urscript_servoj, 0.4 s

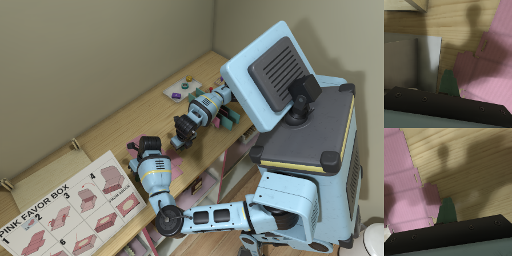R joints 106 2 -87 80 -113 93 100, 526 47 861, 19 -8 -98, -39 -92 0, 0. L joints 95 32 -68 84 -134 103 21, 616 274 857, 21 36 -91, -33 -85 -41, 0. Torso joints 397. Base. Camera 144 628 1867, 31 -55 -78, -88 -47 -1
servoj([1.8585, 0.0276, -1.5121, 1.3942, -1.9722, 1.6251, 1.7531]) # right
rq_move(255) # right
servoj([1.6500, 0.5619, -1.1912, 1.4721, -2.3475, 1.7918, 0.3636]) # left
rq_move(255) # left
set_torso([0.397])
set_base([0.000, 0.000, 0.0000])

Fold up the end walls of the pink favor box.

servoj([1.8369, 0.0144, -1.5285, 1.3618, -1.9912, 1.5983, 1.7427]) # right
servoj([1.6437, 0.5533, -1.1985, 1.4180, -2.3583, 1.7498, 0.3363]) # left
set_base([0.000, 0.000, 0.0001])
